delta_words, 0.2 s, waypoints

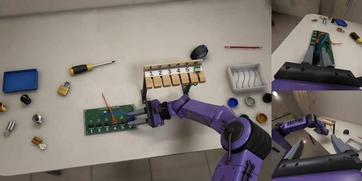R 530 556 51, -87 31 39, 42 4 91, 94. L -2 948 286, -91 39 -12, -13 0 99, 26. Camera 989, 1 92 40, 100 -2 0

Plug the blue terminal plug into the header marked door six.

R right 0 L right 15 up 15 near 2 cw 7 tipright 3 open 6
